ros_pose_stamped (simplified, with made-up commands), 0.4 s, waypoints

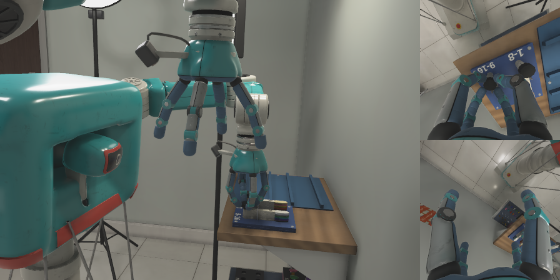R 405 -141 257, 0 0 -100, 0 100 0, 126, tips 0 -73 123, 72 0 123, 0 72 123, -72 0 123. L 408 166 46, 0 0 -100, -47 88 0, 23, tips 0 18 124, 17 0 124, 0 -19 124, -19 0 123. Base. Camera 546 -604 355, -28 94 -21, 96 29 3
right_pose: {position: {x: 0.4045, y: -0.1410, z: 0.2572}, orientation: {x: 0.000, y: -1.000, z: 0.000, w: 0.002}}
right_gripper: {position: 0.1261}
right_thumb: {thumb_x: 0.0000, thumb_y: -0.0726, thumb_z: 0.1232}
right_index: {index_x: 0.0724, index_y: 0.0000, index_z: 0.1233}
right_middle: {middle_x: 0.0000, middle_y: 0.0724, middle_z: 0.1233}
right_ring: {ring_x: -0.0724, ring_y: 0.0000, ring_z: 0.1233}
left_pose: {position: {x: 0.4084, y: 0.1658, z: 0.0465}, orientation: {x: -0.241, y: 0.971, z: 0.000, w: 0.002}}
left_gripper: {position: 0.0228}
left_thumb: {thumb_x: 0.0000, thumb_y: 0.0176, thumb_z: 0.1237}
left_index: {index_x: 0.0174, index_y: 0.0000, index_z: 0.1239}
left_middle: {middle_x: 0.0000, middle_y: -0.0186, middle_z: 0.1235}
left_ring: {ring_x: -0.0187, ring_y: 0.0000, ring_z: 0.1233}
base: {forward: 0.0000, left: 0.0000, turn_left: 0.000}

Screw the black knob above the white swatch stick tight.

right_pose: {position: {x: 0.4046, y: -0.1410, z: 0.2572}, orientation: {x: 0.000, y: -1.000, z: 0.000, w: 0.002}}
left_pose: {position: {x: 0.4083, y: 0.1658, z: 0.0481}, orientation: {x: -0.553, y: 0.833, z: 0.001, w: 0.003}}
left_gripper: {position: 0.0320}
left_thumb: {thumb_x: 0.0000, thumb_y: 0.0226, thumb_z: 0.1237}
left_index: {index_x: 0.0234, index_y: 0.0000, index_z: 0.1239}
left_middle: {middle_x: 0.0000, middle_y: -0.0229, middle_z: 0.1236}
left_ring: {ring_x: -0.0231, ring_y: 0.0000, ring_z: 0.1234}
